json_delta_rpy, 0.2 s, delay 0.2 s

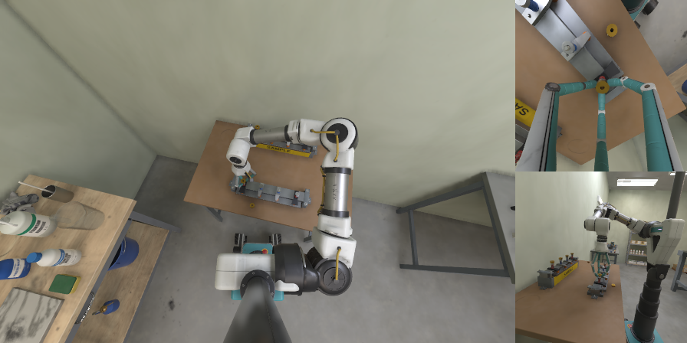R 423 79 107, 0 0 -100, -11 99 0, 20, tips 0 -16 198, 17 10 199, -12 8 199. Base. Camera 60 -3 1025, 41 1 -91, 2 -100 0

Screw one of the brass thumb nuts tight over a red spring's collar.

{"arm": {"rotation": {"roll": 0.1, "pitch": 0.0, "yaw": 7.4}, "grip": 0.04, "thumb": {"thumb_x": -1.0, "thumb_y": -9.4, "thumb_z": 3.3}, "index": {"index_x": 24.8, "index_y": 9.4, "index_z": 10.7}, "middle": {"middle_x": -20.1, "middle_y": 8.2, "middle_z": 8.9}}}
